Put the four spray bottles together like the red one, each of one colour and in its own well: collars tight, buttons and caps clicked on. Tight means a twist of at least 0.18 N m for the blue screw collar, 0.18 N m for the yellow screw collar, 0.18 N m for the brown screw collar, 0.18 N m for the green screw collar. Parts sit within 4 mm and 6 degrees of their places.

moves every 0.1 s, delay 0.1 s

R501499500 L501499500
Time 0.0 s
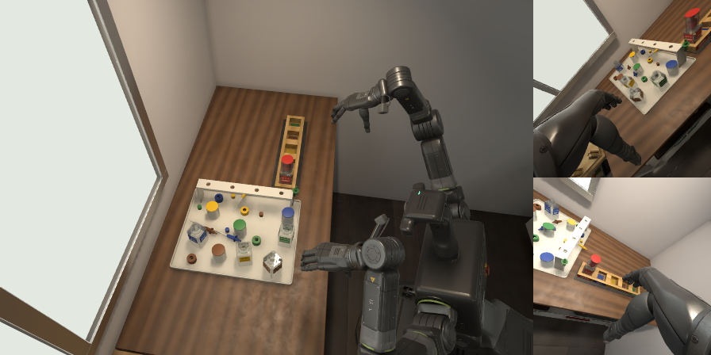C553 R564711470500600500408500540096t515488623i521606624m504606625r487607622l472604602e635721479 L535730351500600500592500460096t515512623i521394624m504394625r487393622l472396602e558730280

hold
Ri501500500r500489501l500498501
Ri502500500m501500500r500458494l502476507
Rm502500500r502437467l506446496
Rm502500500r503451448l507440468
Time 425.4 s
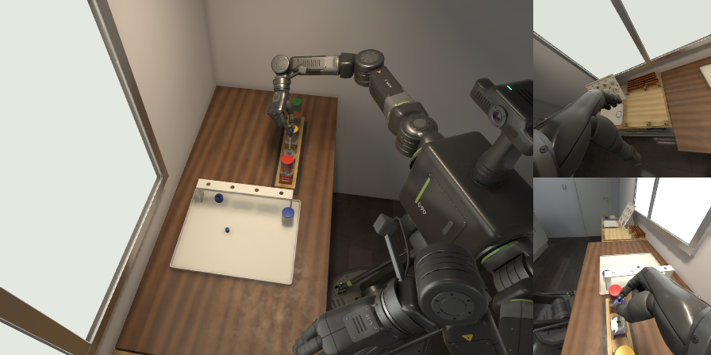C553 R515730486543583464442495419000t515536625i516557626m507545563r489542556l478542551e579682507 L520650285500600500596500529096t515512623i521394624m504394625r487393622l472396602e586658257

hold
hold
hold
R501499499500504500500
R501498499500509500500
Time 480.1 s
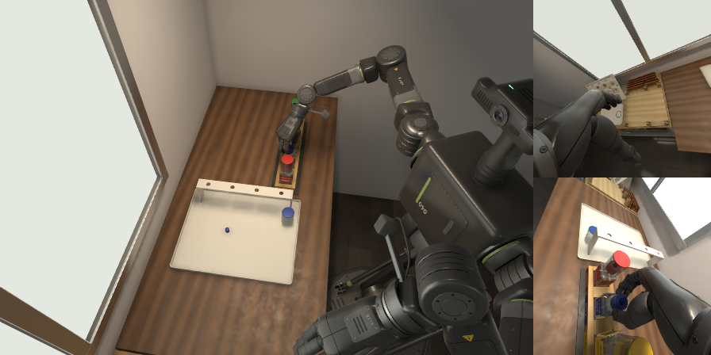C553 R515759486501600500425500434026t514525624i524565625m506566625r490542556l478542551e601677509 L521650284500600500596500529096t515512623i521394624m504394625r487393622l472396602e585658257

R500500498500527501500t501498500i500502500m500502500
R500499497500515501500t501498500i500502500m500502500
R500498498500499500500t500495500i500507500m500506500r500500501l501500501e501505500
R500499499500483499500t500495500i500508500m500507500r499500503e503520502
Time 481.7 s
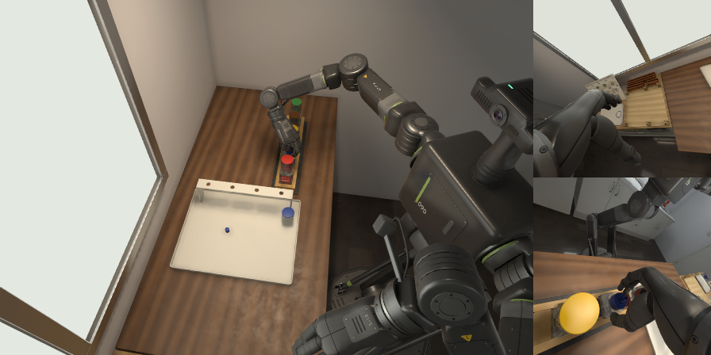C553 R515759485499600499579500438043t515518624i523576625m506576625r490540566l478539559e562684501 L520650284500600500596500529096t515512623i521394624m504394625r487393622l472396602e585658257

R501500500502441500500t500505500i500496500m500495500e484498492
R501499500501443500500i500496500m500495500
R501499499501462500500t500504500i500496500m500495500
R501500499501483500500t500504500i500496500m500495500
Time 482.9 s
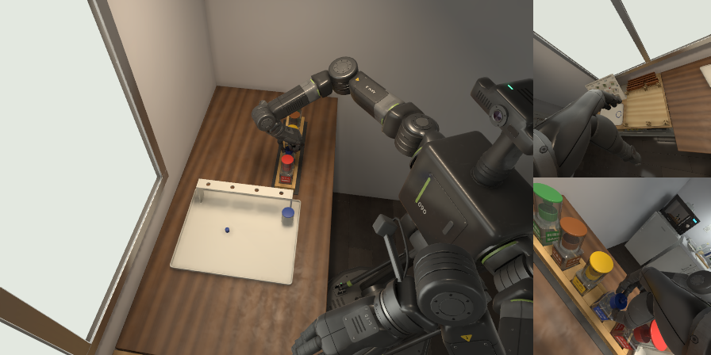C553 R515759485500600500598500520026t515526624i524567625m507567625r490540565l479539558e558684498 L520650285501600500596500529096t515512623i521394624m504394625r487393622l472396602e585658257

R501499499500540500500t501510498i499495499m500494498r500500497
R500499499500552500500t502511498m499493498r500500497l500500498
R500499500500555501500t502513497i499494498m499492497r500500497l500500498
R501499500500555501500t502514496m499491497r500500497l500500498
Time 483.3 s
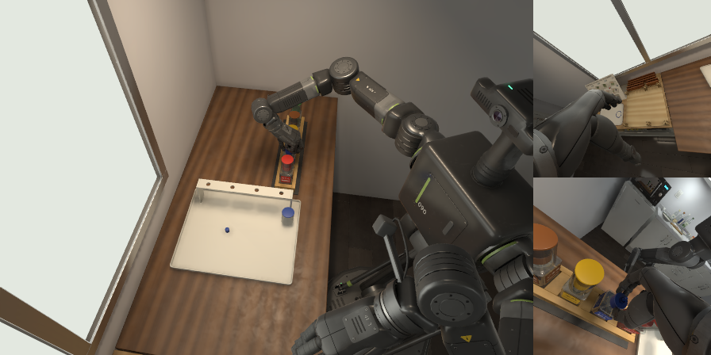C553 R515759485500600500594500465025t515526624i524567625m506567625r490540561l479540555e561684500 L520650285501600500596500529096t515512623i521394624m504394625r487393622l472396602e585658257

R501499500500555500500t502515496i499493498r500501497l500501498
R501498499500554500500m500492497l500501498
R501498499500554501500l500501498
R501499499500554501500r499501499l500501498e546498514 Le500499500
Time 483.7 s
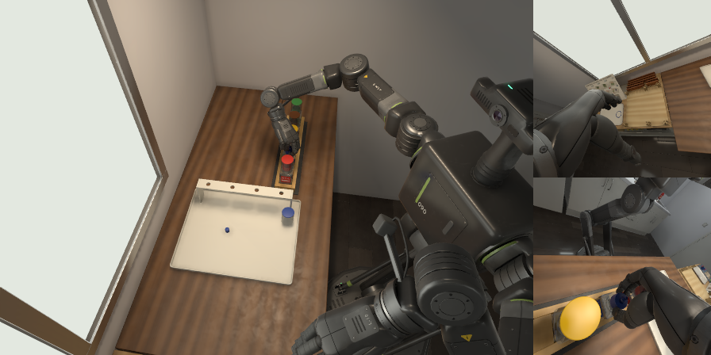C553 R515759485501600500541500409024t515527624i524567625m506566625r490541558l479541553e574683506 L520650285501600500596500529096t515512623i521394624m504394625r487393622l472396602e585658257

R501499499500554501500
R501499498499555501500
R502499499500554501500r500501499
R501499499500551501500
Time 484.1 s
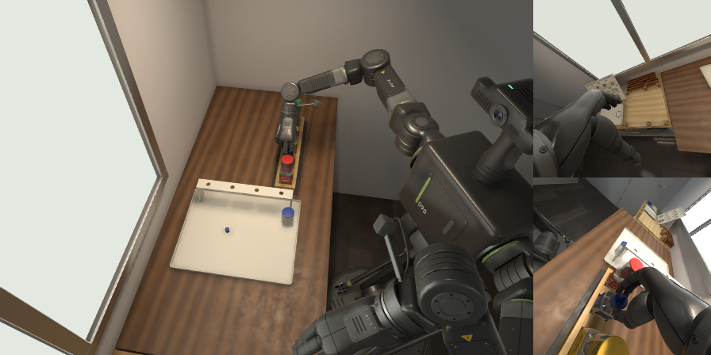C553 R515759486501600500464500407024t515527624i524566625m506566625r490541557l478541551e593682509 L520650285500600500596500529096t515512623i521394624m504394625r487393622l472396602e585658257

R501499498500547501500
R500499498500540501500t501507499i499497500m500496499e521484499
R500498498500530501500t500501500i500500501m500499500
R500498499500523500500t500499500i500501500m500501500
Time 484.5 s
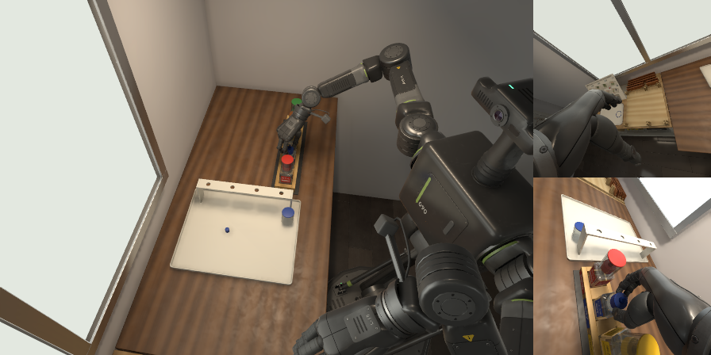C553 R515759485500600500416500446025t514526624i524567625m506566625r490542556l478541551e602675509 L521650284500600500596500529096t515512623i521394624m504394625r487393622l472396602e585658257

R500499499500521500500t500499500i500502500m500502500
R500500498500521500500t501498499i500502499m500502499
R500499497500518500500t501498500i500503500m500503500
R500498498500511500500t501493500i500507500m500508500r500499504l500499503
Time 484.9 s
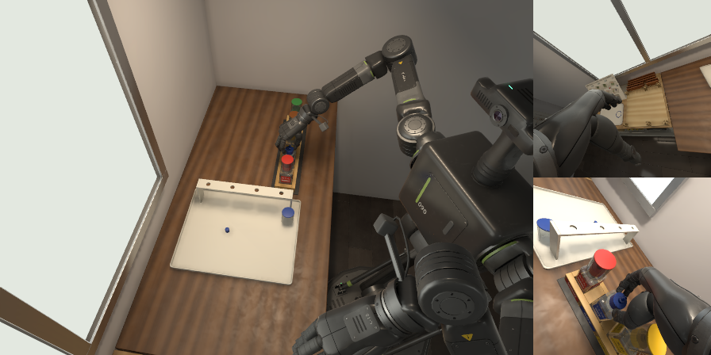C553 R515759485500600500404500473030t514524624i524569625m506569625r490542556l478541551e601668508 L520650285500600500596500529096t515512623i521394624m504394625r487393622l472396602e585658257

R500499499500502500500
R501500500500491500500r500497504l501498504e498501500
R500499500500483500500r500499505l501499504
R500499499500480500500l501499504
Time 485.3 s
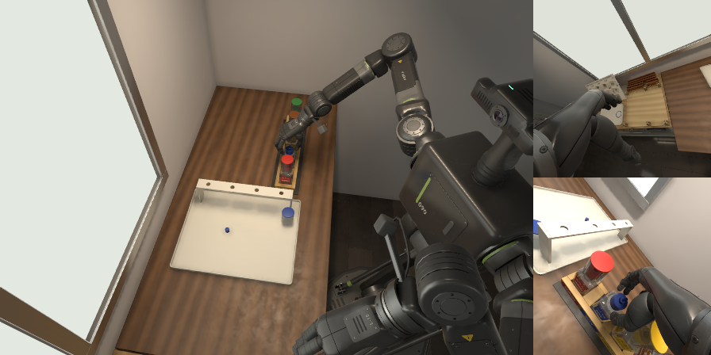C553 R515759485500600500404500471043t515518624i524576625m506576625r490540561l479540555e601669509 L520650285500600500596500529096t515512623i521394624m504394625r487393622l472396602e585658257

R500499499500479500500r500501503l500500504
R500499499500478500500r500500502l500500502
R500499499500471500500l500500501
R500498498500462500500r500500501
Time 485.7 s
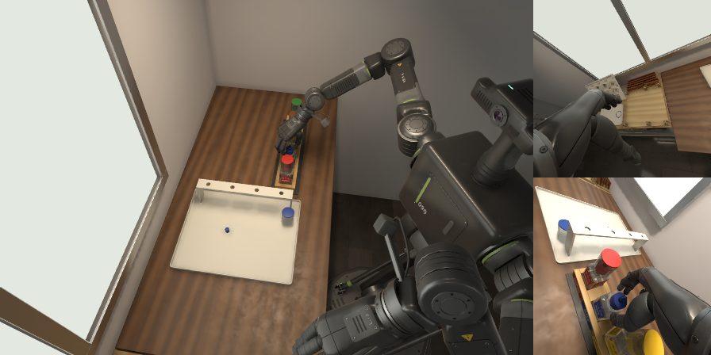C553 R515759486500600500418500443044t515517624i524576625m506576625r490540565l479539559e600676509 L520650285500600500596500529096t515512623i521394624m504394625r487393622l472396602e585658257

R499498498500454501500
R499499499500448501500
R499499499501443500500
R499499499501442500500
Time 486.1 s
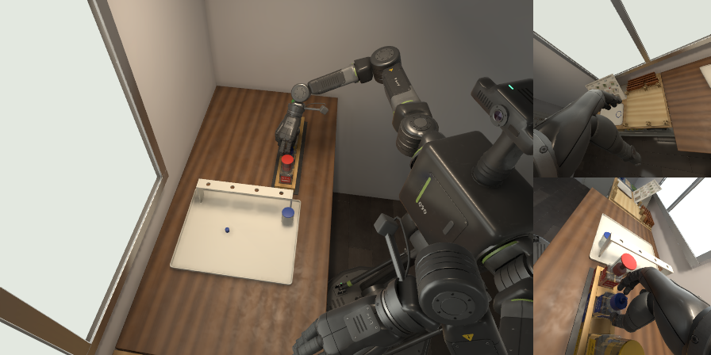C553 R515759485499600499472499404044t515517624i524576625m506576625r490540566l479539559e587682509 L520650285500600500596500529096t515512623i521394624m504394625r487393622l472396602e585658257

R500499499501441500500
R501499499501441499500
R500499499501442499500
R500500499501442499500
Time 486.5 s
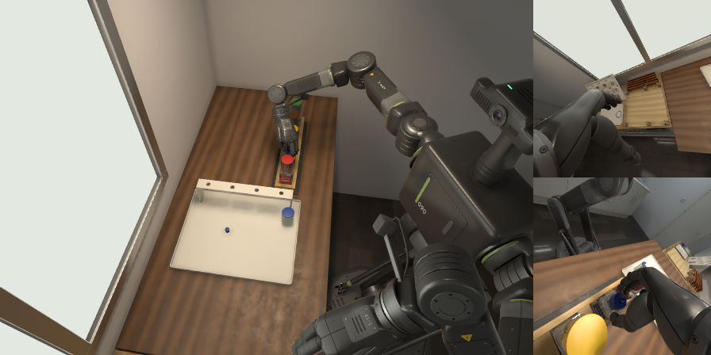C553 R515759485499600499553500415044t515517624i524576625m506576625r490540566l479539559e567684503 L520650285500600500596500529096t515512623i521394624m504394625r487393622l472396602e585658257

R501500500501442500500t500504500i500496500m500496500e471501487
R501500500501442500500t500505500i500495500m500495500
R501499500502449500500i500495500m500495500
R501500500502468500500t500504500i500495500m500495500
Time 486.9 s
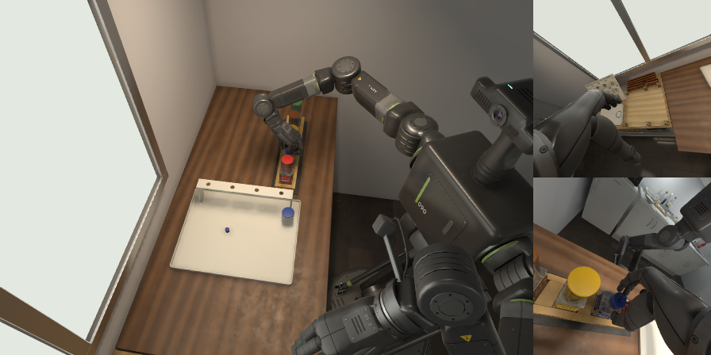C553 R515759485500600498598500481036t515521624i524572625m506572625r490540566l479539559e558684499 L520650284500600500596500529096t515512623i521394624m504394625r487393622l472396602e586658257

R501500500501488500500t500503500i500495500m500495500
Rt500504500i500495500m500495500
Rt500504500i499500500m500495500
Rt500499500i500501500m500495500
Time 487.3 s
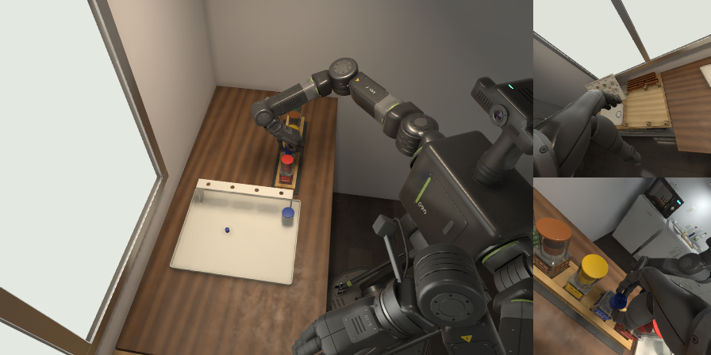C553 R515759485500600499600500500027t515524624i524567626m506566625r490540566l479539559e558684499 L520650285501600500596500529096t515512623i521394624m504394625r487393622l472396602e585658257

Rt500503499i500497499m500499499
Rt501509498i500494499m500497498r500500498l500500498
Rt501510498r500500497l501500497
R501499499500506500500t501511498i499495499m500496499r500500497
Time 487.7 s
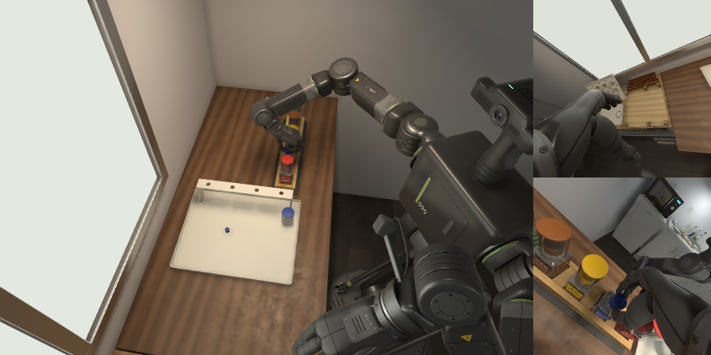C553 R515759485500600500600500499025t515525624i524566625m506565625r490540565l478539558e558684499 L520650285501600500596500529096t515512623i521394624m504394625r487393622l472396602e585658257

R501499499500525500500i499494499r500500497l501501497
R501499499500544500500i499493498m500495498r500500497
R501499500500553501500t502512497i499492498m500493497r500500497l500500498
R501499500500553501500t502513497r500500497l500500498
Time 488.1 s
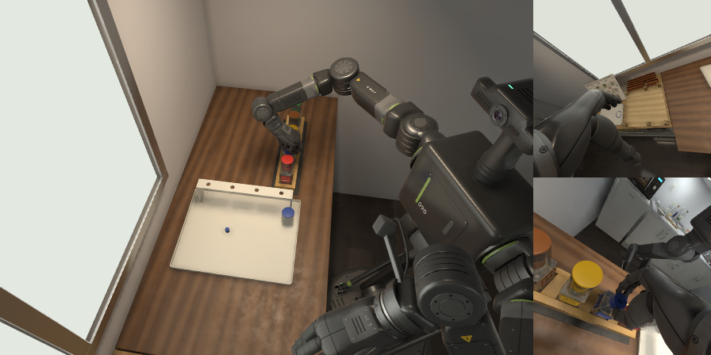C553 R515759485500600500591500458024t515526624i524566625m506565625r490540561l479540555e562685501 L520650284501600500596500529096t515512623i521394624m504394625r487393622l472396602e585658257

R501499500500554500500t502515496i498492498m500493498l500500498
R501499500500554500500r500501498l500501498
R501499499500553501500r500501498e539495514
R501499499500553501500i499491498l500501499e545497513 Le498501501
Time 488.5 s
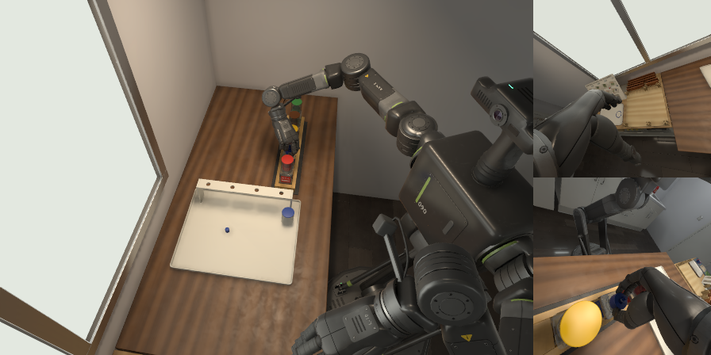C553 R515759485500600501535500406024t514527624i524566625m506565625r490540558l479540552e575683506 L520650285500600500596500529096t515512623i521394624m504394625r487393622l472396602e585658257

R501499499499554501500
R500499499499555501500t503514496r499501499l500501499
R502500499500553500500
R501499499500550501500t502510498i499494498m500495498r500501500
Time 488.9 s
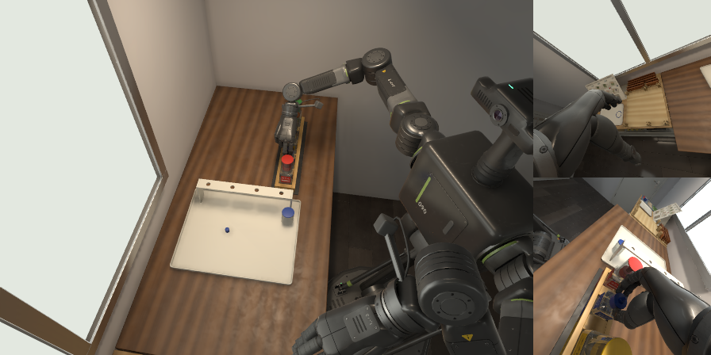C553 R515760485501600500460500409024t515526624i524566626m506565625r490541556l478542551e593680509 L520650285500600500596500529096t515512623i521394624m504394625r487393622l472396602e585658257

R501499499500543501500t500502500i500499500m500499500r501500500
R500499499501536501500t500499500i500501500m500501500r501499501l500499501
R500499498501532500500t500499500i500502500m500502500e507479498
R500499498500522501500t500499500i500502500m500502500
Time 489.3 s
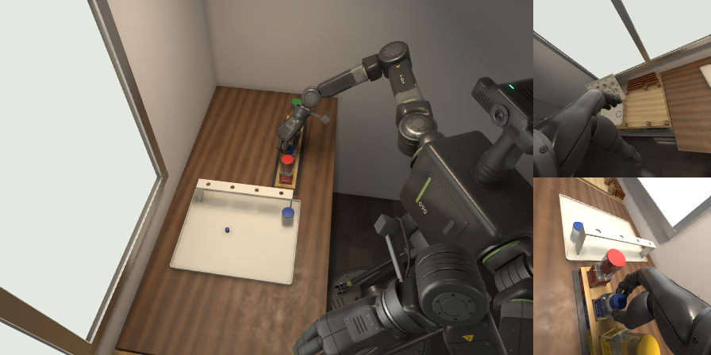C553 R515760486500600501415501447027t514525624i524567626m506566625r491541557l478541552e601673509 L521650285500600500596500529096t515512623i521394624m504394625r487393622l472396602e585658257

Rt500498500i500502500m500503500
R500498499500493500500t501493500i500507500m500508500r500500502l501500502
R500499499500478499500t501492500i499508500m500508500r499500504
R499499499500470500500t501495500r499499504l501499505
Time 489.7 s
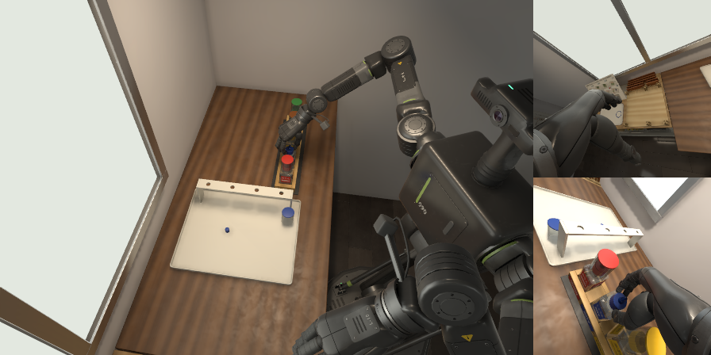C553 R515759486500600500412500452037t515520624i524573626m506573625r491540559l478541553e601674509 L520650285500600500596500529096t515512623i521394624m504394625r487393622l472396602e585658257

R499499498500464500500t500499500r499500505
R500499498500455500500r500500504l500500503
R500499499500446500500r500501503l500500502
R499499499500442500500r500500502
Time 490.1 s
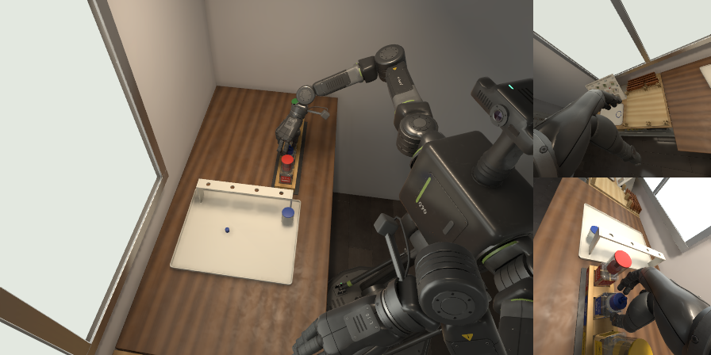C553 R515760485500600500453500412044t515517624i523577626m506576625r490540564l479540558e591681509 L521650285500600500596500529096t515512623i521394624m504394625r487393622l472396602e585658257

R499499499500442500500
R500499499500442500500l500499501
R501499500501441499500
R500499500501442499500
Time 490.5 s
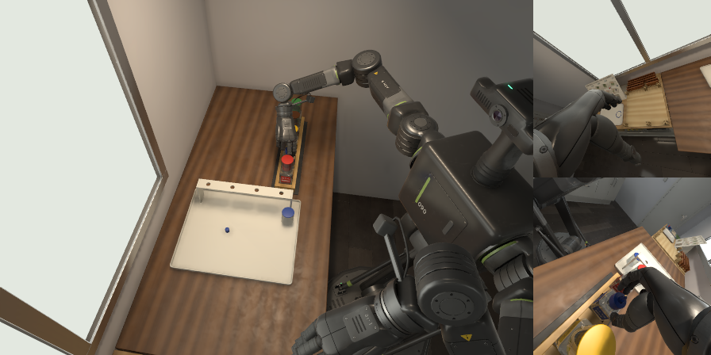C553 R515759485499600499533500406044t515517624i523577626m506576625r490540566l479539559e572683505 L520650285500600500596500529096t515512623i521394624m504394625r487393622l472396602e585658257

R500500499501441499500t500504500i500495500m500496500
R501500499501442500500t500505500i500494500m500495500e470501487
R501500500502449500500i500494500m500495500
R501499500502468500500t500504500i500494500m500495500
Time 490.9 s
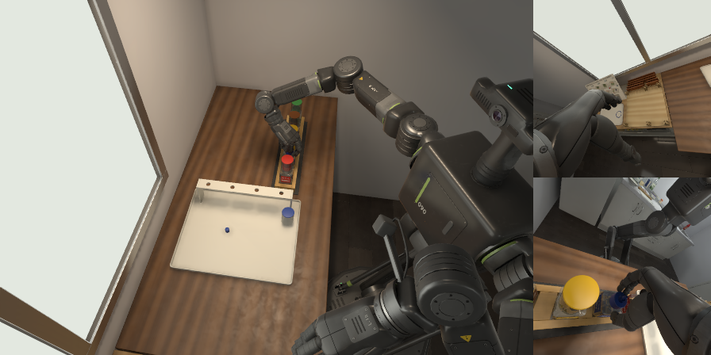C553 R514759485499600499592500461036t515521624i523572626m506572625r490540566l478539559e560684500 L520650284501600500596500529096t515512623i521394624m504394625r487393622l472396602e585658257

Rt500504500i500494500m500495500
R501499500501498500500t500504500i500493500m500495500
Rt500504500i500498500m500495500
R500499500500500500500t500502499i500497499m500499499
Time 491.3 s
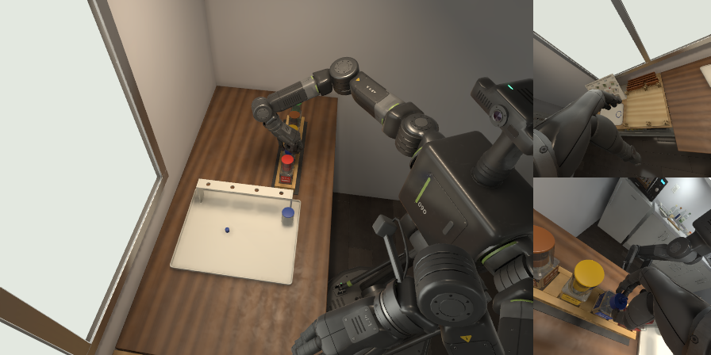C553 R515759485500600500598500479027t515524625i524566626m506567626r490540566l478539559e559684499 L520650285501600500596500529096t515512623i521394624m504394625r487393622l472396602e585658257

Rt501508498i499495498m500497498r500500499l501500499
Rt501514497i499492498m500494498r500500497l501500497
Rt502517496i499492498m500493498
R501499499500506500500i499491498r500500497l501500497
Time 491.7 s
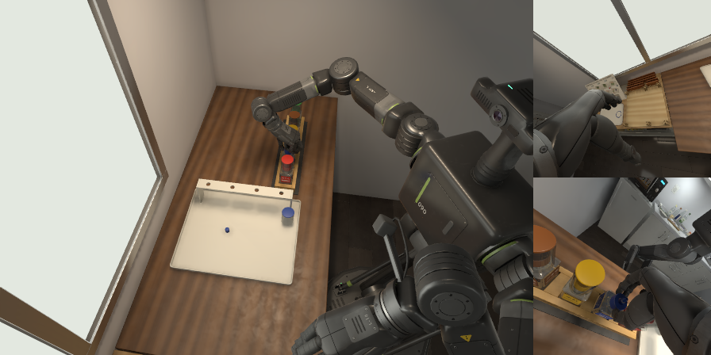C553 R514759486500600500598500479025t515525624i524565626m506566625r490540564l479539557e558684499 L520650285501600500596500529096t515512623i521394624m504394625r487393622l472396602e585658257

R501499499500524500500m500493497r500500497
R501499499500541500500l500500498
R501499500500549500500r500500497l500500498
R501499500500550501500t502510498i499494499m500495499r500500499
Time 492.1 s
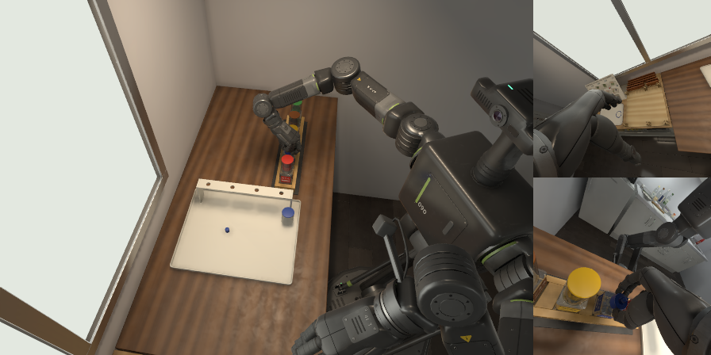C553 R514760485500600500582500443024t514526624i524565626m507566625r490540561l479539555e563684501 L520650284501600500596500529096t515512623i521394624m504394625r487393622l472396602e585658257

R501499500500550501500t501502500i500499500m500499500r500500501l500500501
R501499500500544500500t500499500i500501500m500501500
R501500500500527500500t500499500i500501500m500501500
R501500499500504501500t500498500i500502500m500501500
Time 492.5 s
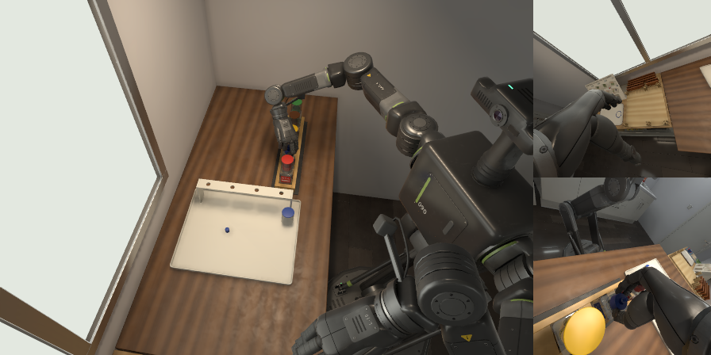C553 R515760486501600500530500405027t514524624i524566626m507568626r490540561l479539555e574683506 L520650285500600500596500529096t515512623i521394624m504394625r487393622l472396602e585658257

R500499498500474501500t500497500i500503500m500502500l501500500
R499499498500452500500t501493500i500509499m500508499r500500501l501500501
R499499498500443500500i499509499r500500502l500500502e464503485
R500499499500441500500t501506500i499493500m499495500r500501505l500500504
